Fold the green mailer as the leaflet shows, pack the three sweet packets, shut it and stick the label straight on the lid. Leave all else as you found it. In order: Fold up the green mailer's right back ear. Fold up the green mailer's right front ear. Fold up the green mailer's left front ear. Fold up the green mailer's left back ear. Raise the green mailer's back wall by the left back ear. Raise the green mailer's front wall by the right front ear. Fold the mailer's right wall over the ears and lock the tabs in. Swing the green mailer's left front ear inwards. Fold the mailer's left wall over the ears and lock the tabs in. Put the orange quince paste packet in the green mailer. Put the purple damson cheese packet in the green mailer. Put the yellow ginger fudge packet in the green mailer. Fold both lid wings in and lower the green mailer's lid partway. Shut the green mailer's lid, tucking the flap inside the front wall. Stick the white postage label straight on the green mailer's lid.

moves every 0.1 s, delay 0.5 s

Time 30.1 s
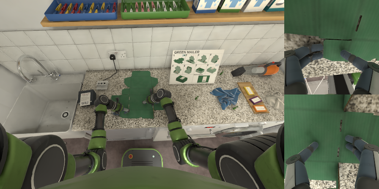C559 R517719360499596528599497515071t500456645i512543646m488545646e552655263 L460723337514599500599486500040t500529630i512472631m488472630e444656252 E500560

L503495500m500506499
L504494500i500506498
L504493500i500507498m500507498
L505492500m500508498
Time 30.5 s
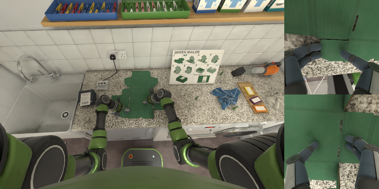C559 R517719360499596527599497515071t500456645i512543646m488546645e552655263 L461723337513599501599487500043t500529630i512469631m488469631e444656252 E500560

L506491500501500500500i500508497
L507490500m500509498
L509488500502500499500i500509497m500509497
L511486500502500499500m500510497
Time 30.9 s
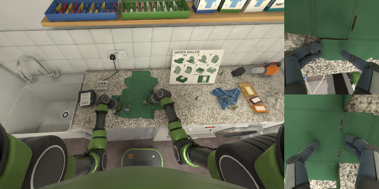C559 R517719360499596527599497515071t500456645i512543646m488546645e552655263 L461721337514599501599486501043t500529630i512469632m488469631e444656252 E500560

L515484499503500499500i500510497
L521483499503500500500i500510497m500510498
L528483499504500500500m500510498
L535486498505501499500m500510499
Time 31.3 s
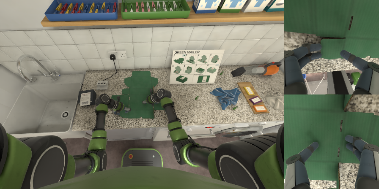C559 R517719360499596527599497515071t500456645i512543646m488546646e552655263 L462719337513599501599487501043t500529630i512469631m488469631e445656251 E500560

L541496498505501499500
L544506498504500498500m500505503
L542517498i500499503m500500505
L538524498i500495504m500494507
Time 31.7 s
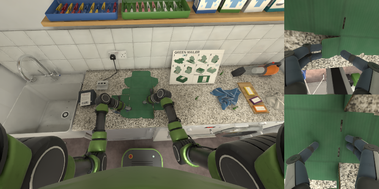C559 R517719360499596528599497515071t500457645i512543646m488546646e553655263 L465713337513599504599487500041t500529630i512471630m488470629e445656249 E500560

R502516494 L532524500i500493503m500493505
L527523500i500494501m500493503
L520523500i500495501m500493502
L515522500
